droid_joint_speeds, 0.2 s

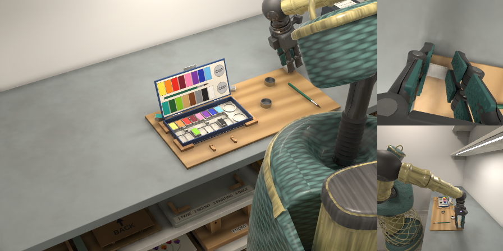R joints 129 26 39 98 -72 -72 -48, 789 -218 805, 7 -34 -94, -98 -20 0, 29. Torso joints 417. Camera -638 466 1827, 75 -18 -64, -23 -97 -1

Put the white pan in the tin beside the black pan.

[0.11, 0.00, 0.01, -0.01, 0.09, -0.07, -0.06, 0.82, 0.000]
